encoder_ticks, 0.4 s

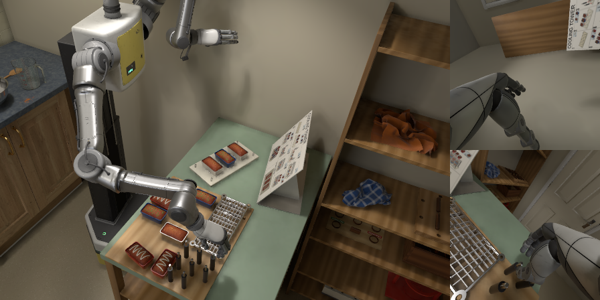R joints 22 54 -16 77 56 -53 0, 668 -569 134, 0 0 -100, 100 9 0, 31, tips 15 27 134, 25 75 135, 7 75 135, -11 75 132. L joints 144 24 -128 139 -107 101 -72, 456 230 515, 31 88 -37, -92 18 -35, 104, tips 9 10 133, 25 -112 135, 6 -113 135, -11 -113 131. Torso joints 930. Camera 836 -1297 1245, -16 74 -66, 96 27 7
2293,2657,1867,2929,2686,1440,2047,31,15,27,134,25,75,135,7,75,135,-11,75,132,3684,2322,588,3633,828,3198,1224,104,9,10,133,25,-112,135,6,-113,135,-11,-113,131,930

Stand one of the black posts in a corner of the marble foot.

2300,2659,1867,2913,2688,1441,2042,31,15,27,134,25,75,135,6,75,136,-11,75,132,3684,2322,588,3633,829,3198,1223,104,9,10,133,25,-112,135,6,-113,135,-11,-113,131,930
